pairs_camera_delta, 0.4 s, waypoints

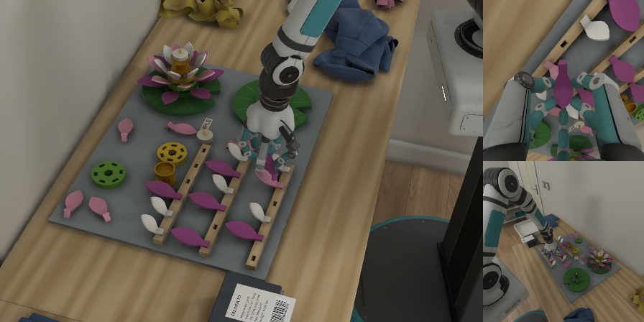R 47 -14 1643, -13 70 70, -87 -42 26, 45, tips 0 -35 146, 33 -12 146, 11 16 146, -21 30 147, -19 -6 146. Base. Camera 1246, 3 -71 -71

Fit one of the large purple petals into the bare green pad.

position x=+27 y=-43 z=+44 rotation rx=-7.1 ry=+39.3 rz=+29.8 grip=-15 thumb thumb_x=+0 thumb_y=+4 thumb_z=-2 index index_x=-5 index_y=+0 index_z=-1 middle middle_x=-3 middle_y=-5 middle_z=-2 ring ring_x=+0 ring_y=+0 ring_z=+0 little little_x=+5 little_y=+1 little_z=-2
